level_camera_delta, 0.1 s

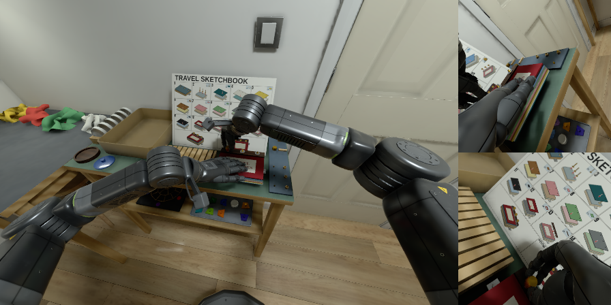R -7 378 431, -5 100 0, -30 -2 95, 6, tips 9 36 123, 24 58 124, 4 56 124, -10 42 57, -22 41 51. L -29 423 283, 9 99 8, -78 12 -62, 30, tips 56 -104 75, 27 -143 97, 4 -153 102, -18 -145 98, -40 -123 85. Base. Head 4 33. Camera 1255, -1 68 73, 100 1 0

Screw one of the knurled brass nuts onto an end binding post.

R500499501500500500494t514526489i497486495m501490495r500500500l501499500 L497511498494500505485t500500500i500500500m500522519r500501501l500501501 B500500500
